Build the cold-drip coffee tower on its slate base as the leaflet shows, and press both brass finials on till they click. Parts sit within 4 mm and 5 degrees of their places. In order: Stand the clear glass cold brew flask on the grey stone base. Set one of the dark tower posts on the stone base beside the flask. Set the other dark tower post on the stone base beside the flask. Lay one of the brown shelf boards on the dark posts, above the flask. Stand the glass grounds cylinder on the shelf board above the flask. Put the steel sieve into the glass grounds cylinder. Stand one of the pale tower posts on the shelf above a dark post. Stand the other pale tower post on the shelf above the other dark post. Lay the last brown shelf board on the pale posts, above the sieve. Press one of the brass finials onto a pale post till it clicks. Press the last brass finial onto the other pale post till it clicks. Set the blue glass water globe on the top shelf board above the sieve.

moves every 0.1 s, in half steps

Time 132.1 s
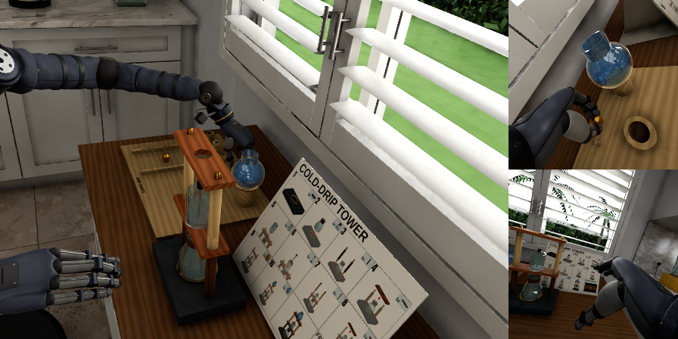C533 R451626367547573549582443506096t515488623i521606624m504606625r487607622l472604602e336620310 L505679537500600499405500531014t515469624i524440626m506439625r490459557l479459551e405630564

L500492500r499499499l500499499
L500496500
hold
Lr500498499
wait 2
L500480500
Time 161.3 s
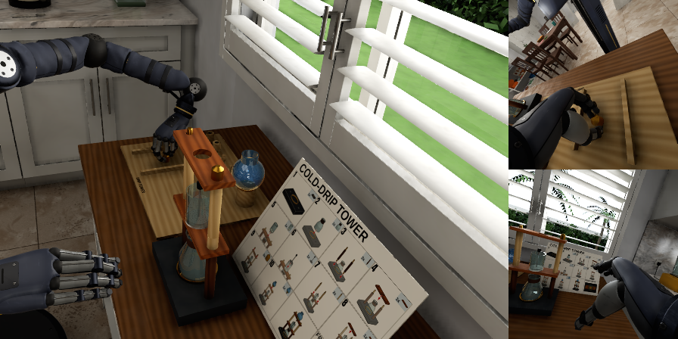C533 R451626367547573549582443506096t515488623i521606624m504606625r487607622l472604602e336621310 L449689555500600500561500579021t515473624i524435625m506438626r490460566l478461560e394618573

Lt500496500i500505500m500506500
Lt500495500i500505500m500504499
Lt500501500i500505500m500501499
Li500505500
Lt500494499i499501500m500504499
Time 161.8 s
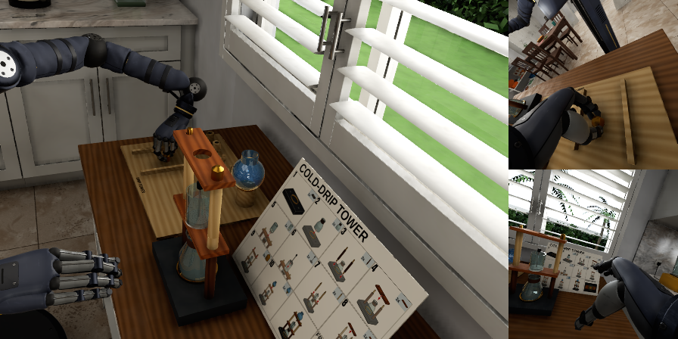C533 R451626367547573549582443506096t515488623i521606624m504606625r487607622l472604602e336621310 L449689555501600500561500579017t515473625i524442626m507440625r490460566l478461560e393618573

Lt501487497i499502499m499506498r500500498l501500498
Lt501485496i499503498m499506498r500500497
Li499505498m500506498r500500497l501500497
Lt501488497m500507497r500500497
Li499506498r500500497l501500497
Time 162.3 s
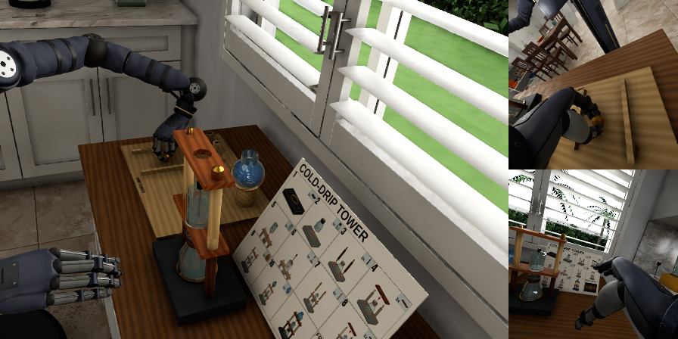C533 R451626367547573549582443506096t515488623i521606624m504606625r487607622l472604602e336621310 L449689555501600500561500579014t515470624i524440625m506441626r490460562l479461556e393618573

L500494500t501488497r500500497
L500486500t501487497r500500497l500500498
L500470500m500508497r500499497l500500498
L500460500l500499498
L498462500t500486496r500499498
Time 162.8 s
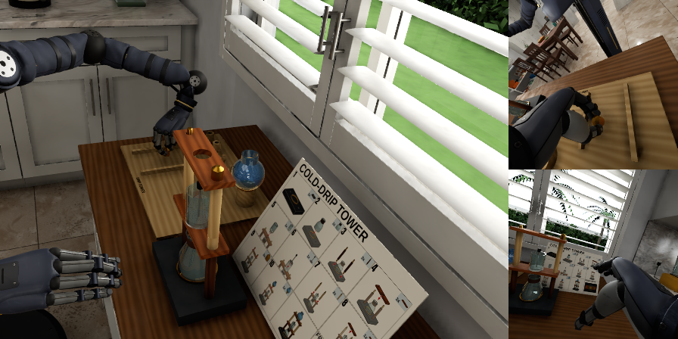C533 R451626367547573549582443506096t515488623i521606624m504606625r487607622l472604602e336621310 L449682555501600500561500579014t515470625i524441625m507441626r490459558l479460553e393616574

L500470500t500485496i498506498r500499498l500499499
L500480500t501484495i498507498m499509496l500499499
L500490500t501484495r500499499
Lr499499499l500499499
Lr499499499l500499499
hold
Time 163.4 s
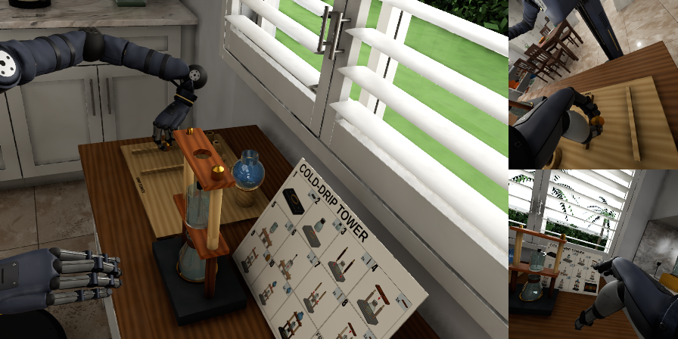C533 R451626367547573549582443506096t515488623i521606624m504606625r487607622l472604602e336621310 L449679555501600500561500579014t515470625i524440626m506441626r490458556l478458551e392614574

hold
L503482492
L506462481500498500500
L512446461500494500500
L516436444500488500500
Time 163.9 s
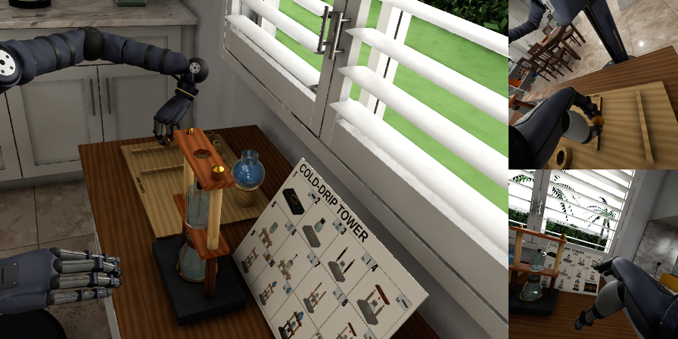C533 R451626367547573549582443506096t515488623i521606624m504606625r487607622l472604602e336621310 L451670549501600500558500581014t515470625i524440626m506441626r490458556l478458551e392613574

L521430429500482500500
L524430421500478500500
L525430417498476500500
L525432415498472500500
L525432415498470500500e529510485
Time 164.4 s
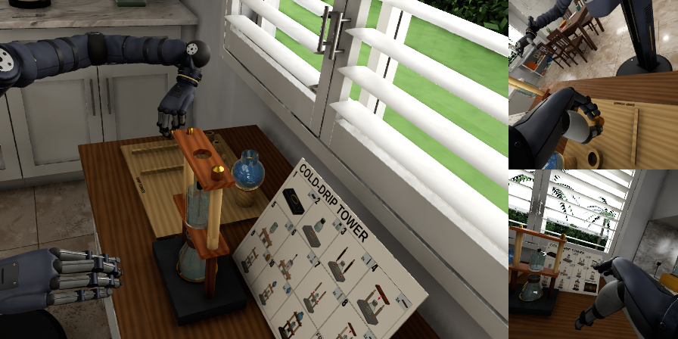C533 R451626367547573549582443506096t515488623i521606624m504606625r487607622l472604602e336621310 L458652528500600500539500592014t515470625i524440626m506441626r490458556l478458551e397616572

L525432417500470500500e530506483
L525430417500468500500t500485495m499510495r500499500e536508478
L525432415498466500500
L525432415498466498500
L525432417498468498500
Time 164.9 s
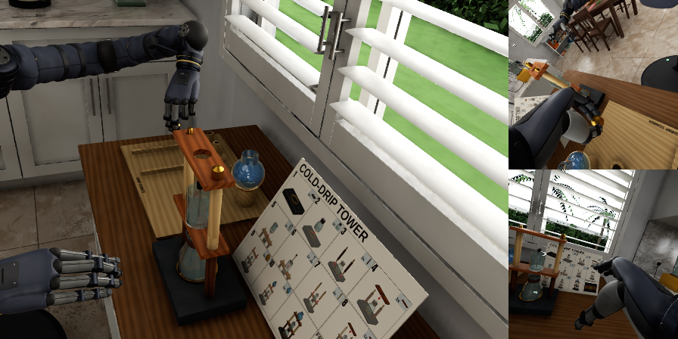C533 R451626367547573549582443506096t515488623i521606624m504606625r487607622l472604602e336620310 L464633505501600500510500599014t515470624i523441626m506442625r490457556l478458551e407618565

L525432417498468500500
L525432415500468500500
L525432415500468500500
L525432417498468500500
L525432417498472500500
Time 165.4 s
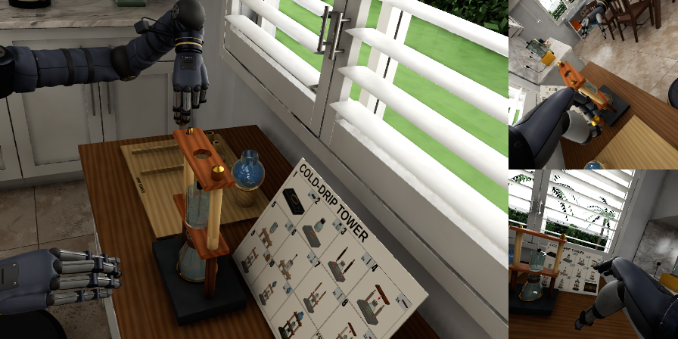C533 R451626367547573549582443506096t515488623i521606624m504606625r487607622l472604602e336620310 L471615483501600499481501598014t515470624i523441626m506442625r490457556l478458551e423616551

L525432417500474498500
L525434415500476498500
L525440415500480498500
L524452421500484500500e531458436
L519468434498490500500
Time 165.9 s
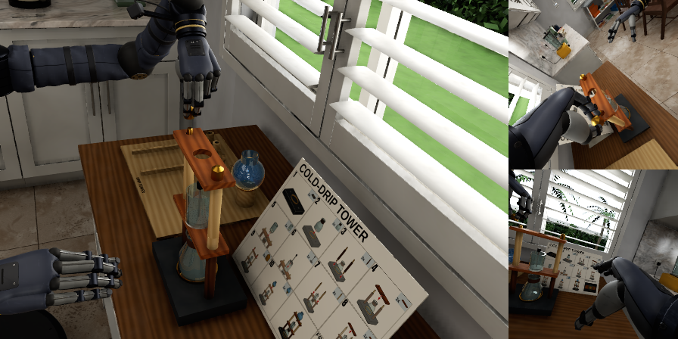C533 R451626367547573549582443506096t515488623i521606624m504606625r487607622l472604602e336620310 L478600461501600500464501593014t515470624i523441626m506442625r490457556l478458551e435606532

L511490457498494498500t499485496
L506510477
L503512492
L502506498
hold
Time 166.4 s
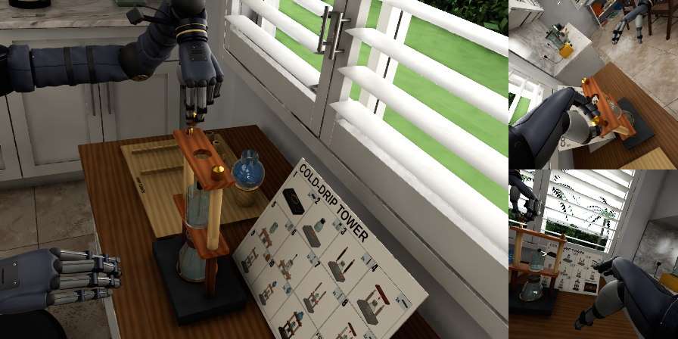C533 R451626367547573549582443506096t515488623i521606624m504606625r487607622l472604602e336620310 L479601456502600499462502593014t514470625i523441625m506442625r490457556l478458551e437605527

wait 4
L500500500
hold
L496502500
L494504501498500502500
L496506502
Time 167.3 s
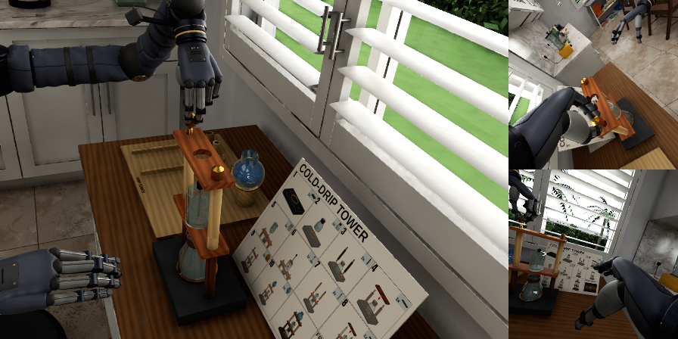C533 R451626367547573549582443506096t515488623i521606624m504606625r487607622l472604602e336620310 L478602456501600498462502593014t514470625i523441625m506442625r490457556l478458551e436605528

L498510502
L500514500
L500514500t501484496
hold
hold
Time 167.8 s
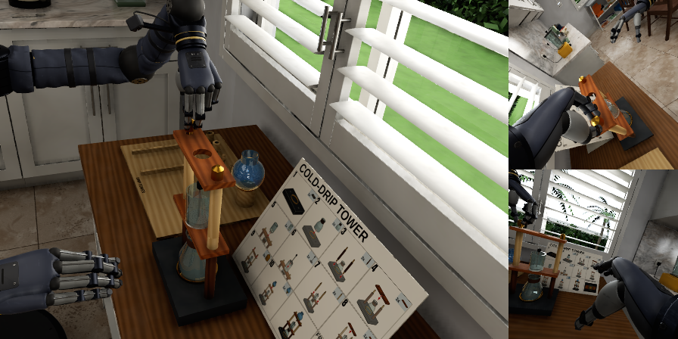C533 R451626367547573549582443506096t515488623i521606624m504606625r487607622l472604602e336620310 L478605456501600498462502593014t514470625i523441625m506442625r490457556l478458551e436607529

hold
L500504500t502477492i499510496m500513494l500500501
L500506500t503471489i498512495m500516492
L500506500i498512495
L500504500t504470488i497512495m498517491l501500500
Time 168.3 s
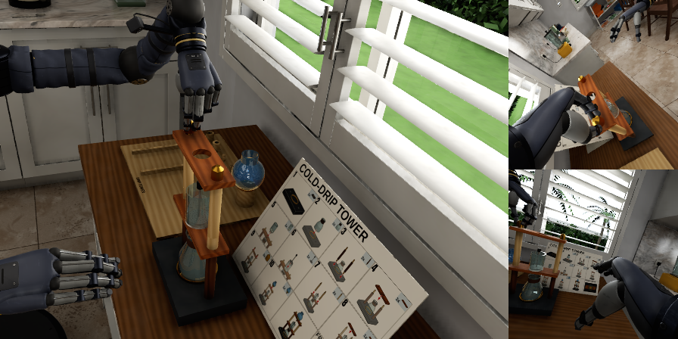C533 R451626367547573549582443506096t515488623i521606624m504606625r487607622l472604602e336620310 L478606456501600498462502593013t514470625i524442625m508441626r490457556l478458551e436608529

hold
hold
hold
Li498513495m499514493l501501503
hold
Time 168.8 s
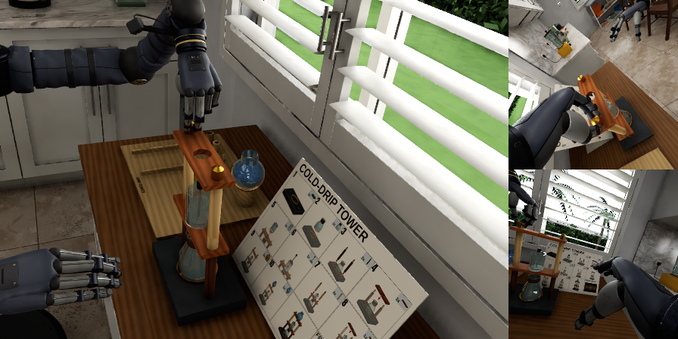C533 R451626367547573549582443506096t515488623i521606624m504606625r487607622l472604602e336620310 L478606456501600498462502593013t514469625i524442625m507441626r490457556l478459552e436608529

Lt504471489l501501503
Ll501502502
hold
Ll502502502
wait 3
L498506500
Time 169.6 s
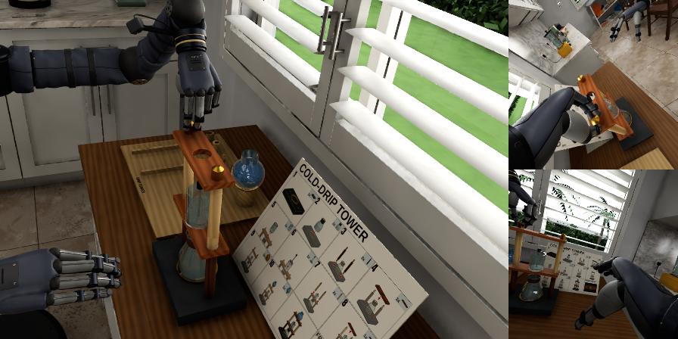C533 R451626367547573549582443506096t515488623i521606624m504606625r487607622l472604602e336620310 L478606456501600498462502593013t514469625i525442625m507441626r490457556l480462556e436608529

L498512500
L500518500
L502526500
L502530502
L502532502
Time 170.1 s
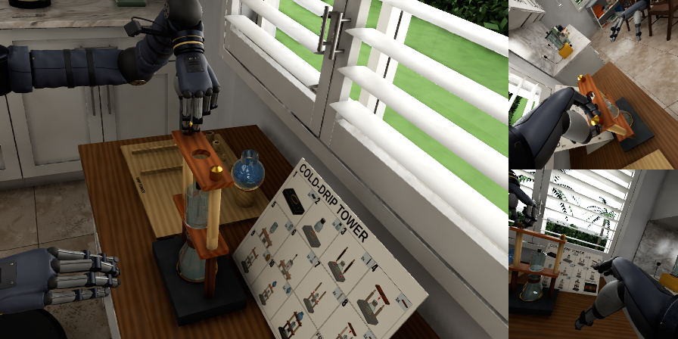C533 R450626367547573549582443506096t515488623i521606624m504606625r487607622l472604602e336620310 L478607456502600497462504593013t514469624i525442625m507441625r490457556l480462556e436609530

L504534502
hold
L506518501
L502508502
L502500500
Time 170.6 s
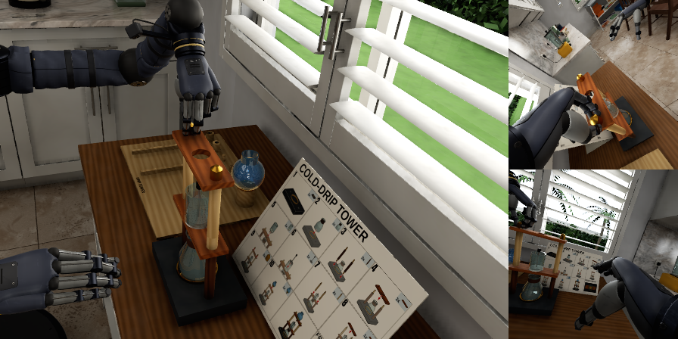C533 R450626367547573549582443506096t515488623i521606624m504606625r487607622l472604602e336620310 L478608456501600498462503593013t514469624i525442625m507441625r490457556l480462556e435610530

L502496500
L500496500
hold
hold
hold
hold
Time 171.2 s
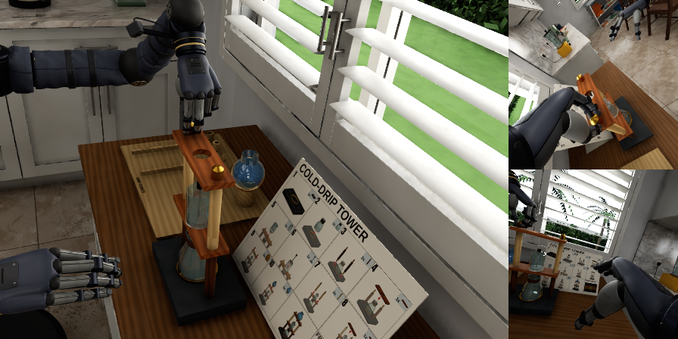C533 R451626367547573549582443506096t515488623i521606624m504606625r487607622l472604602e336620310 L478607456501600498462502593013t514469624i525442625m507441625r490457556l480462556e436609530

L500498500
L500496500
L498494500
hold
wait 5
L500500500t502485496i498507498m499507497l500501501
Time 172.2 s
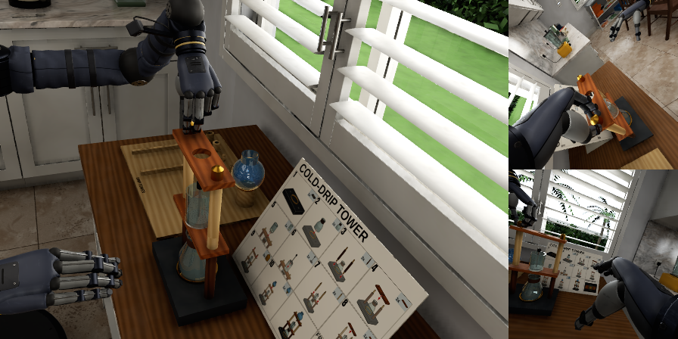C533 R451626367547573549582443506096t515488623i521606624m504606625r487607622l472604602e336620310 L478607456501600498462502593013t514469624i525442625m507441625r490457556l480462556e436609530

L500504502t500501500i500501500m500501500l500500501
Lt500501500i500499500m500499500l500499500
Lt500502500i500497500m500497500l500499499
Lt500502500i500496500m500496500
Lt500506499i500492499m500491499r500501502l501500501
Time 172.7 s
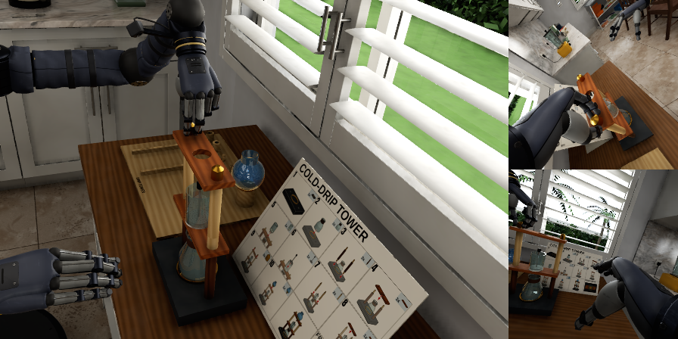C533 R451626367547573549582443506096t515488623i521606624m504606625r487607622l472604602e336620310 L478607456501600498462502593021t514473625i525438625m507437626r490457556l479462556e436609530

Lt501508500i499489500m500489500r500502506l501500502
Lt501506500m500492500r500501504l500500503
Lr500503504l500500501
Lt501500500r500502504l500499501
Lr500501505
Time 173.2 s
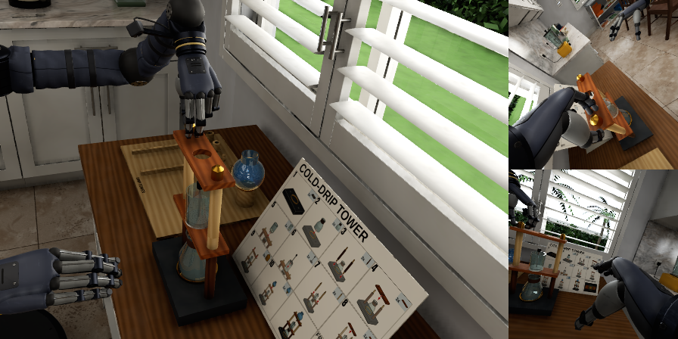C533 R451626367547573549582443506096t515488623i521606624m504606625r487607622l472604602e336620310 L478607456501600498462502593037t515479625i524428625m507427626r490460563l479461559e436609530

hold
L500498500t500503500i500497500m499497500l500500501
L500488500t500512500i500488500m499488500
L502478504t500517500i500483500m500483500
L510470517
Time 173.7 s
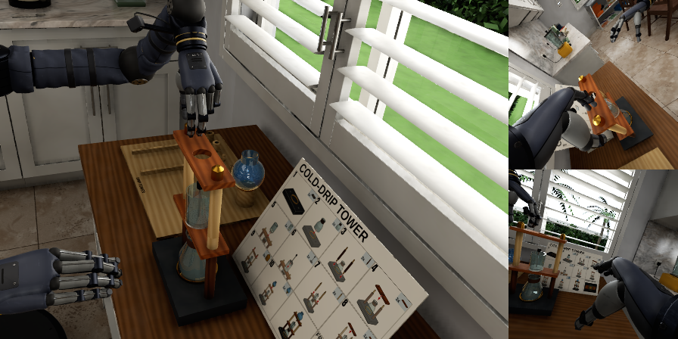C533 R451626367547573549582443506096t515488623i521606624m504606625r487607622l472604602e336620310 L479604457501600498462502593064t515492625i524413626m506413626r490460566l478461560e436608529

L520470536500498500500
L534496559500494500500
L546526575500490500500
L553548585502486500500
L553554585502482500500
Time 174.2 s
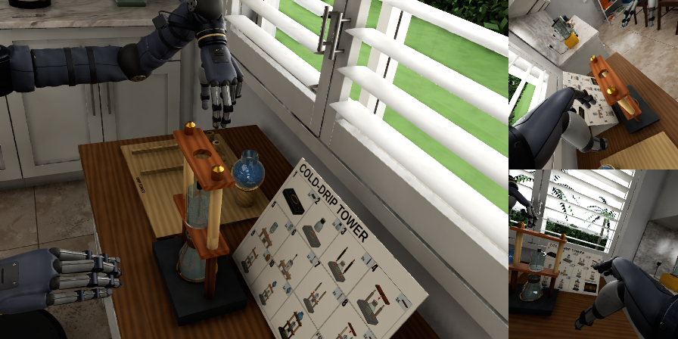C533 R451626367547573549582443506096t515488623i521606624m504606625r487607622l472604602e336620310 L490609474501600499455501589072t515496625i524410626m507410626r490460566l478461560e433609535

L551554583502480500500
L549554581500480500500
L549556583500482500500e481512532
L551556583502482500500
L551558583502482500500
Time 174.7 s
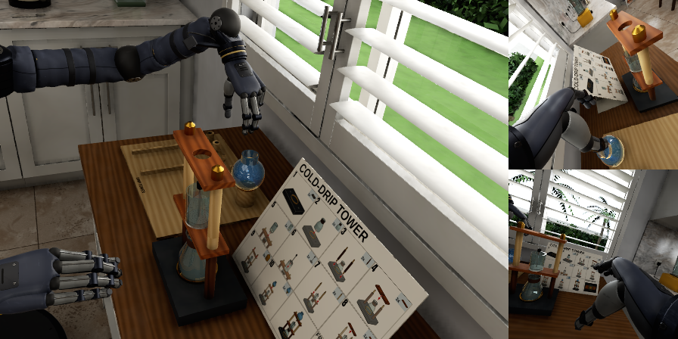C533 R451626367547573549582443506096t515488623i521606624m504606625r487607622l472604602e336620310 L504623496500600499440501580072t515496625i524410626m507410626r490460566l478461560e428613544

L549560577502484500500
L539566566500488500500
L530570551500490500500
L519562530
L509544513
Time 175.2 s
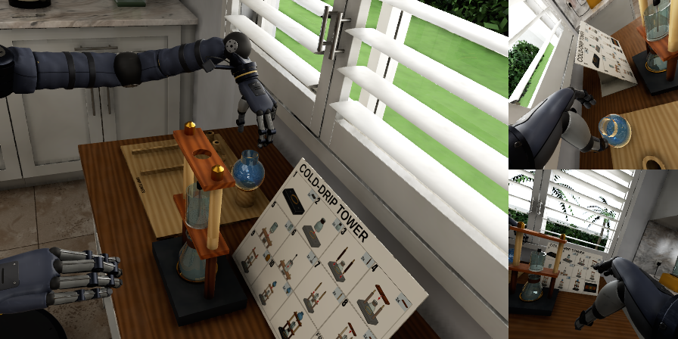C533 R451626367547573549582443506096t515488623i521606624m504606625r487607622l472604602e336620310 L512640510500600499433500574072t515496625i524410626m507410626r490460566l478461560e426618546

L502524504
L500512502
hold
hold
hold
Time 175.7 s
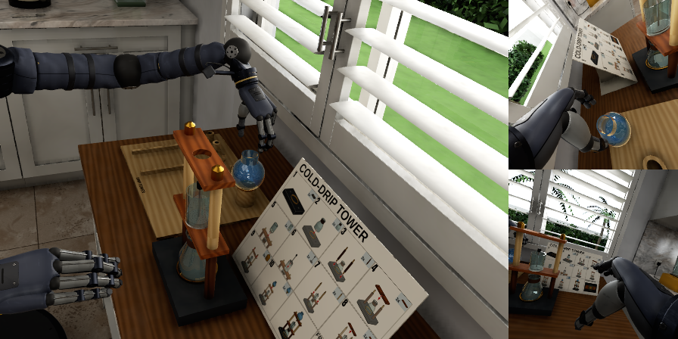C533 R451626367547573549582443506096t515488623i521606624m504606625r487607622l472604602e336620310 L512643511500600500433500574072t515496625i524410626m507410626r490460566l478461560e426620546

L498524502t500496500i500504500m500505500
L498550502502500500500
L500556504t500496500i500504500m500505500
L500546502t500496500i500505500m500505500
L500534500t500496500m500505500
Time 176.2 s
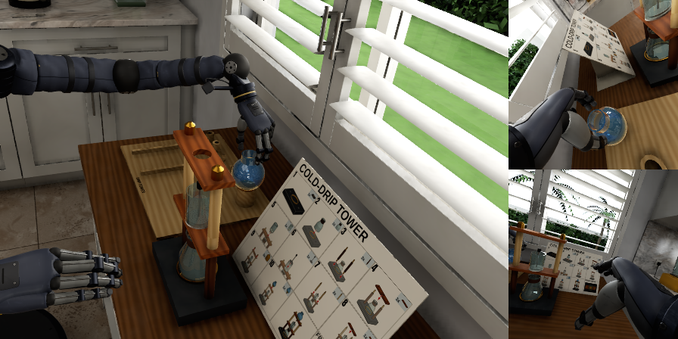C533 R451626367547573549582443506096t515488623i521606624m504606625r487607622l472604602e336620310 L512654511500600501433499574059t515491625i524416626m507417626r490460566l478461560e424624547

L500522500t500496500i500505500m500505500
L500510500t500496500i500505500m500505500
Lt500496500i500505500m500506500
Lt500496500i500505500m500506500
Lt500496500i500505500m500506500
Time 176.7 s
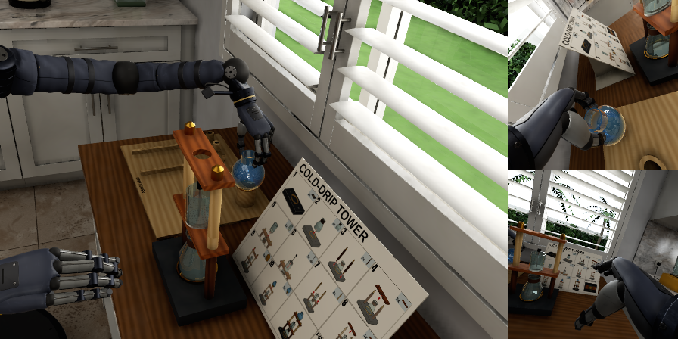C533 R451626367547573549582443506096t515488623i521606624m504606625r487607622l472604602e336620310 L512656511500600501433500574046t515485625i524424626m507425626r490460566l478461560e424625547

Lt500496500i500505500m500506500
Lt500496500i500506500m500500499
Lt500500499i500506500
L498500500t500495499i499502499m500504499l501500499
Lt501487498i499505498m500509498r500499498l501500498
Lt502479497i499509498m499511498r500500497l501500497
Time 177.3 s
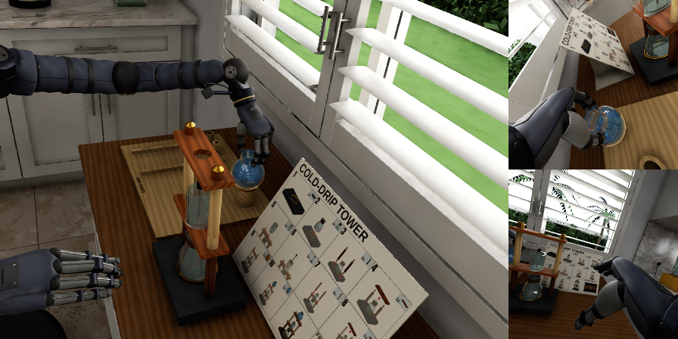C533 R451626367547573549582443506096t515488623i521606624m504606625r487607622l472604602e336620310 L512656511500600501433500574040t515483624i524428625m507428625r490460565l479461559e423625547

Lt502479496m499510497r500500497
Lt501479496i499510498m500511497r500500497l501500497
L500494500r500500497e500490504
L500486500i498511498r500500497l500500498
L500472500r500500497l500500498
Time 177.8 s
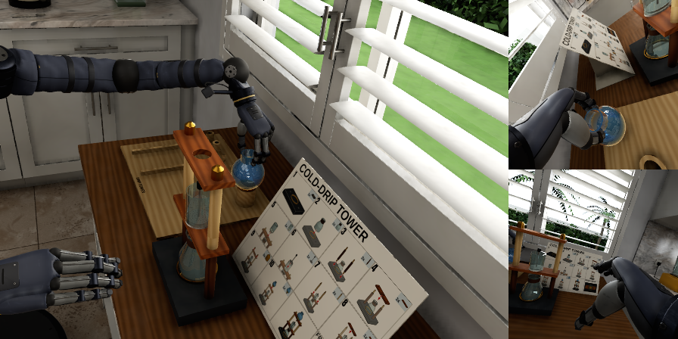C533 R451627367547573549582443506096t515488623i521606624m504606625r487607622l472604602e336621310 L512655511500600501433499574039t515482624i524428625m507429625r490460561l479461555e424624548

L498460498
L498448500i499510498r500499497l500499498
L500444500
L500454500
L500468498r500499499l500499499
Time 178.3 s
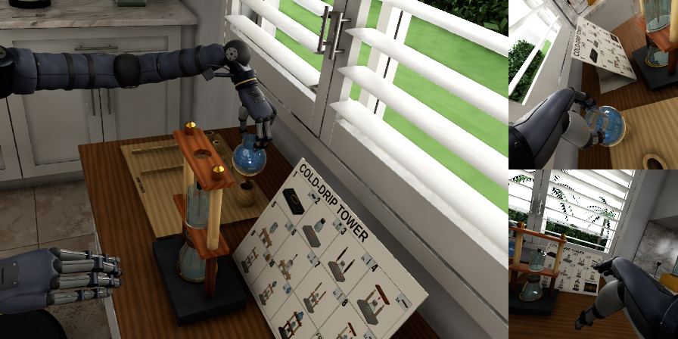C533 R451626367547573549582443506096t515488623i521606624m504606625r487607622l472604602e336621310 L512644511500600501433500574039t515482624i524428626m507429625r490459557l479460552e425620547

L500482500
L500490500
Lr499499499l500499499
hold
hold
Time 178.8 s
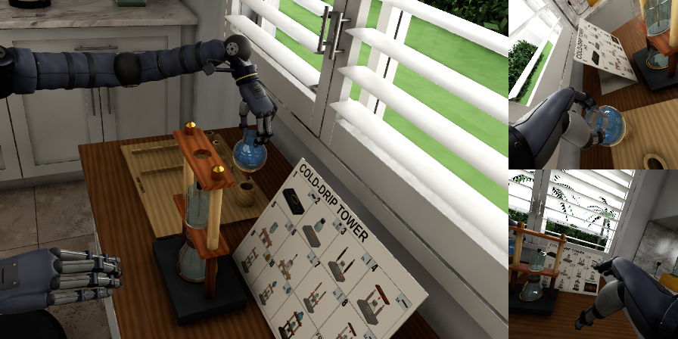C533 R451626367547573549582443506096t515488623i521606624m504606625r487607622l472604602e336621310 L512641511500600501433500574039t515482624i524428626m507429625r490458556l478458551e426619546

L500486486
L501472472500498500500
L501454454
L502444441500498500500
L503432431500496500500
